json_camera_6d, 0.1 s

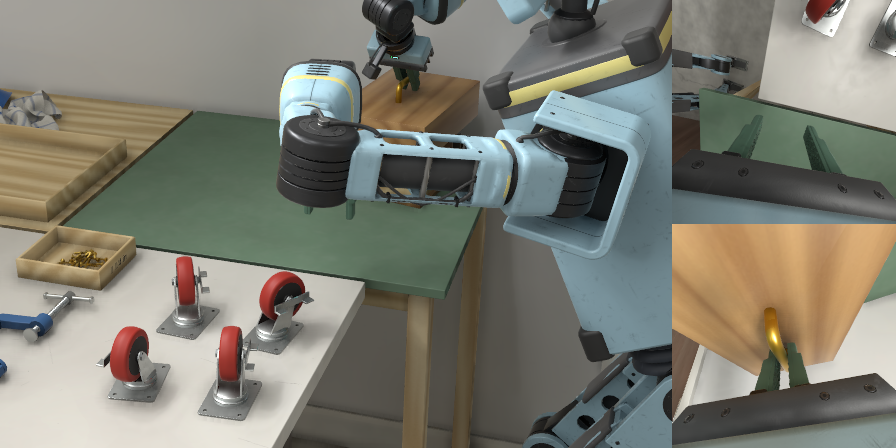R 142 -272 2155, 24 51 82, -90 -20 39, 12. L -10 -26 1773, -1 90 44, -96 -13 23, 58. Base. Camera 1748, 1 -90 -44
{"right": {"position": [0.142, -0.272, 2.155], "rotation": [-0.363, 0.835, -0.413, -0.900, -0.201, 0.386], "gripper": 0.012}, "left": {"position": [-0.010, -0.026, 1.773], "rotation": [-0.265, 0.425, -0.866, -0.964, -0.127, 0.233], "gripper": 0.058}, "base": [0.000, 0.000, 0.000]}

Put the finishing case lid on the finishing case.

{"right": {"position": [0.149, -0.267, 2.159], "rotation": [-0.391, 0.829, -0.400, -0.883, -0.216, 0.416], "gripper": 0.000}, "left": {"position": [-0.010, -0.026, 1.773], "rotation": [-0.264, 0.424, -0.866, -0.964, -0.128, 0.231], "gripper": 0.058}, "base": [0.000, 0.000, 0.000]}
